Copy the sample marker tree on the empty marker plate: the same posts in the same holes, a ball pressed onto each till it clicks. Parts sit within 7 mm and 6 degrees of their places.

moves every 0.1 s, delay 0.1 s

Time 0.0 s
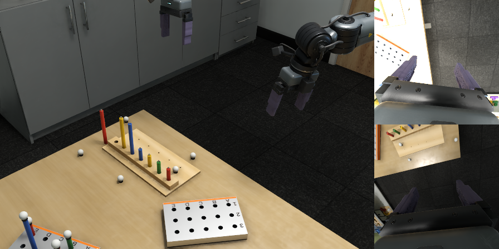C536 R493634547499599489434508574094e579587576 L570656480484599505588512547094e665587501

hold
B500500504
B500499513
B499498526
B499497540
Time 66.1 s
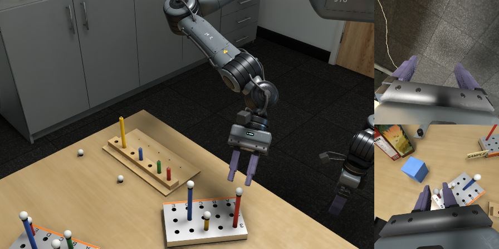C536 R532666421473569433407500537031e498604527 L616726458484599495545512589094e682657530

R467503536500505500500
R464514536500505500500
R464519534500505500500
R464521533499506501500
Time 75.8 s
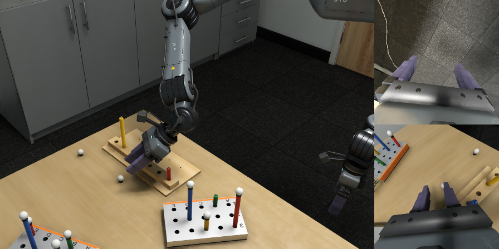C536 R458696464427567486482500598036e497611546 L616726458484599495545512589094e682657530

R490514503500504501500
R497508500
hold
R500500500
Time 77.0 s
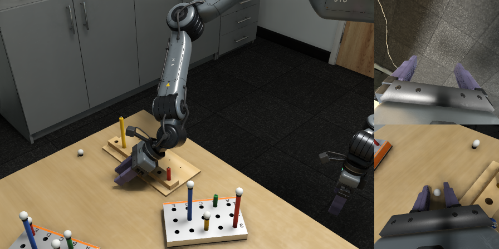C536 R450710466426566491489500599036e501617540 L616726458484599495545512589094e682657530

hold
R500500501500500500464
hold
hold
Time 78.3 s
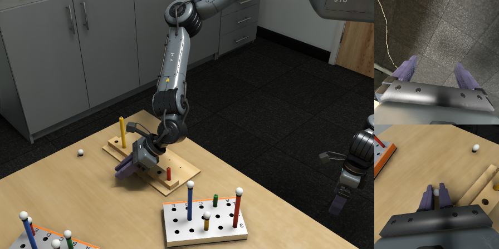C536 R452704465426566488485500599017e499615542 L616726458484599495545512589094e682657530

R539477482500486500500
R545485479501484500500
R546489479501484500500
R546491479500483500500
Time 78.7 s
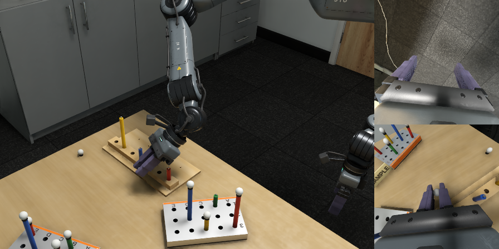C536 R473694456432567470460499591017e495608545 L616726458484599495545512589094e682657530

R546492480499483500500
R546491481499483500500
R547491480500482500500
R548491479500482500500
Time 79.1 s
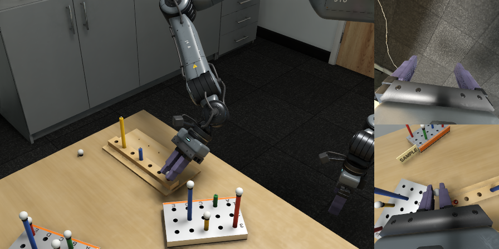C536 R491691448440566455439500580017e495607544 L616726458484599495545512589094e682657530

R548492480500484499500
R548493481500485499500e503500486
R545496482500486500500e505503485
R538501483500488500500e507507486
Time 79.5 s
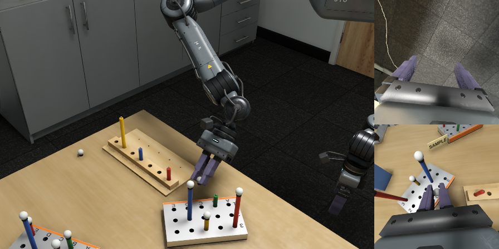C536 R514687438455567441420500560017e496608538 L616726458484599495545512589094e682657530

R524508490500493500500
R509512496500497500500
R502509500
hold
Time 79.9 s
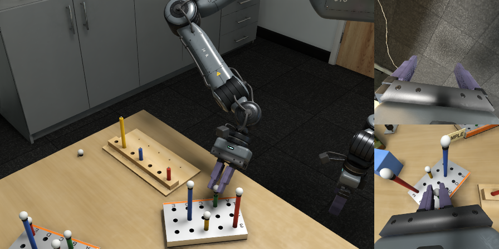C536 R521691435459567438416500555017e498610535 L616726458484599495545512589094e682657530

hold
hold
R499501500
R499503500
R500504500
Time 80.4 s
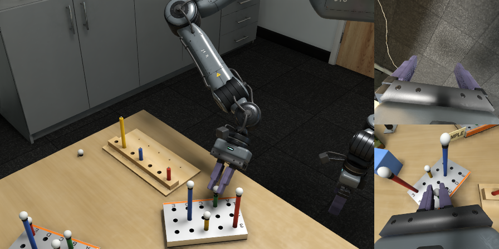C536 R521691435459567438416500555017e498610534 L616726458484599495545512589094e682657530

R500504500
R500505500
R500506500500499500500
hold
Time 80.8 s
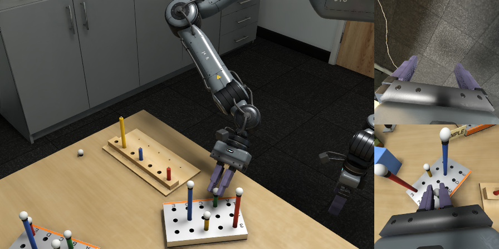C536 R521693435459567438416500554017e499611534 L616726458484599495545512589094e682657530

hold
hold
R500505502
R501508503
R502510504
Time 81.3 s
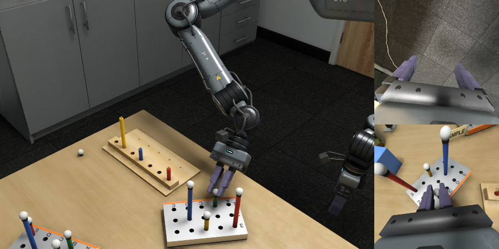C536 R521694435460566437416500554017e499611534 L616726458484599495545512589094e682657530

R502512505
hold
hold
hold
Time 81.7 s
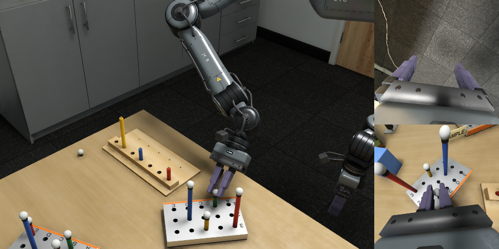C536 R521694435459565436416501554017e499611534 L616726458484599495545512588094e682657530

R501505503
R501500502502500500514
R500499501
hold
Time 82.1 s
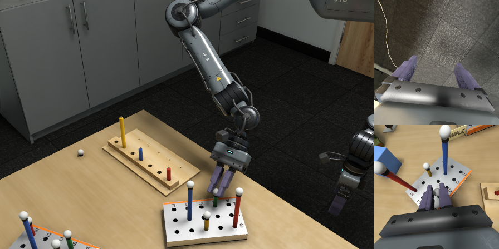C536 R521694435459566437416500554017e499611534 L616726458484599495545512589094e682657530

hold
hold
hold
R500488500
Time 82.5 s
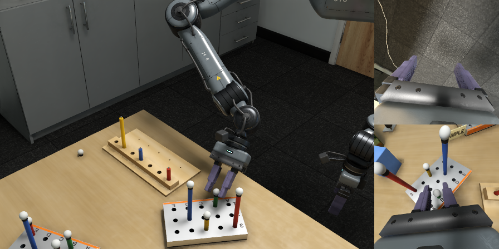C536 R521694435459566437416500554031e499611534 L616726458484599495545512589094e682657530

R497475502500501500500
R488466510500503500500
R480465519500504500500
R470480528500504500500
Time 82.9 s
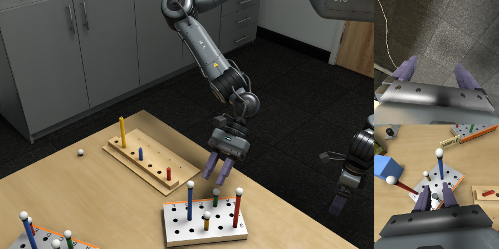C536 R517682438458566438418500557031e496607538 L616726458484599495545512589094e682657530

R464498533501505500500
R462510536501505499500
R462515535500505500500
R464518532500505500500
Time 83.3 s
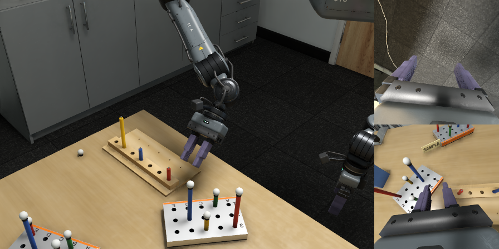C536 R502682453454567442422500562031e490597550 L616726458484599495545512589094e682657530

R468520528500504500500
R478518516
R489515506500501500500
R497509501500501500500
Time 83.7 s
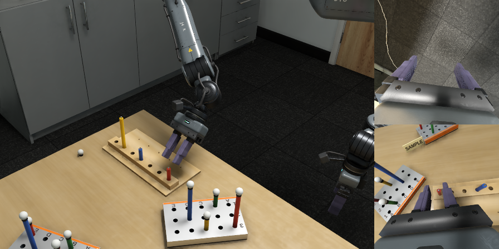C536 R490690463451567445425500566031e490594556 L616726458484599495545512589094e682657530

R500503500
hold
hold
R498513497
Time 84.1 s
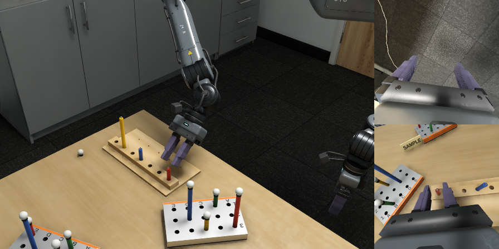C536 R489691463450567445425500567031e490594556 L616726458484599495545512589094e682657530

R496524494
R496525494
R496519496
R497511498
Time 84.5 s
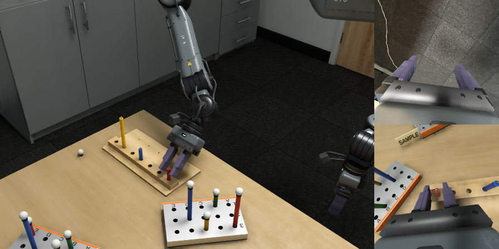C536 R488700461450567445425500567031e491600553 L616726458484599495545512589094e682657530

hold
hold
R500500501500500500469
hold
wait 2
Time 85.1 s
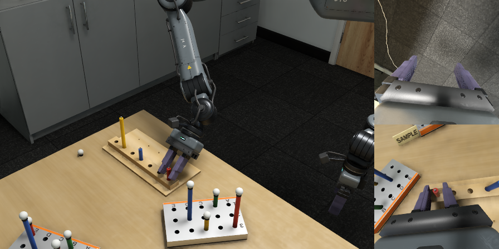C536 R487702461450567445425500567031e492602552 L616726458484599495545512589094e682657530

hold
hold
hold
hold
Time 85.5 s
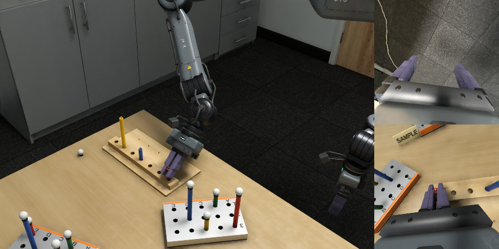C536 R487702461450567445425500567010e492602552 L616726458484599495545512589094e682657530

R500488500
R501475497
R502471485500498500500
R505473471500495500500
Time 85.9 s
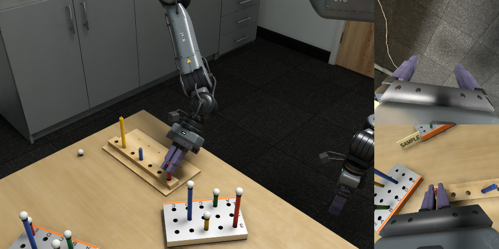C536 R488695460451567444425500566010e491599553 L616726458484599495545512589094e682657530

R508483458500494500500
R509496451500493500500
R510505451500492500500e510518470
R508510457500493500500e511516471
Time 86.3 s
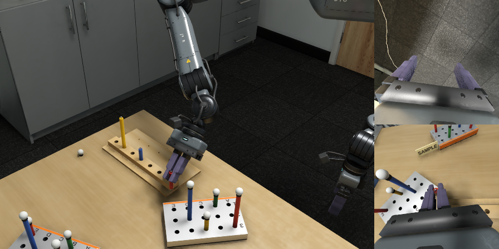C536 R491690438457567439418500557010e493603543 L616726458484599495545512589094e682657530

R504513474
R502515491500499500500
R501510500500499500500
R500503501
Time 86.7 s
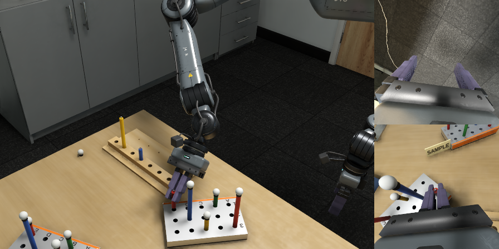C536 R493696431460567438416500554010e496607537 L616726458484599495545512588094e682657530

hold
hold
R500502501
R500504501
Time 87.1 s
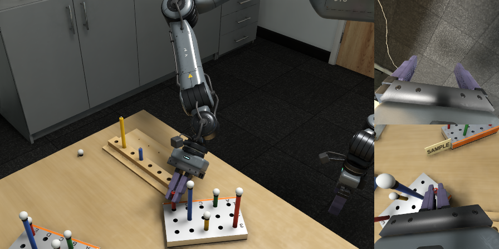C536 R492696431460567437416500554010e496607537 L616726458484599495545512589094e682657530

R500505500
R500504500
R501505500
R501505500
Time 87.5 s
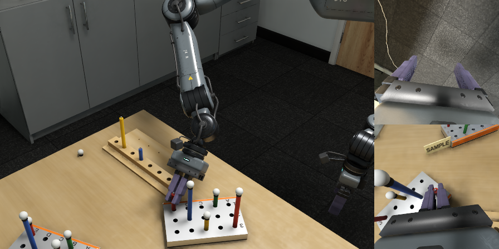C536 R492698431460567437416500554010e497608537 L616726458484599495545512589094e682657530

R501503501
R500501501
hold
hold
R500505500
